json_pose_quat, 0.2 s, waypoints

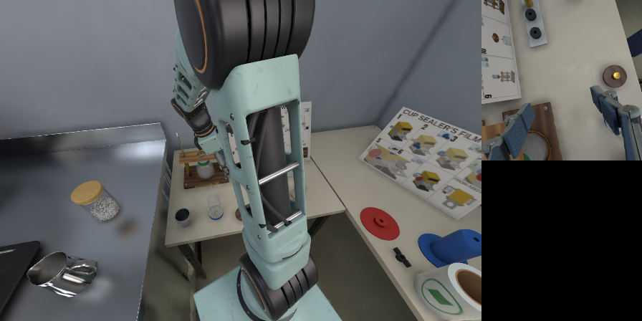R 420 -82 178, -8 -32 -94, -96 27 -1, 86. Base. Camera -9 96 669, 61 -34 -71, -48 -88 0
{"arm": {"position": [0.420, -0.082, 0.178], "rotation": [0.132, 0.595, -0.786, 0.106], "gripper": 0.086}, "base": [0.000, 0.000, 0.000]}

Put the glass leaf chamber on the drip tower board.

{"arm": {"position": [0.386, -0.122, 0.165], "rotation": [0.172, 0.594, -0.774, 0.135]}}
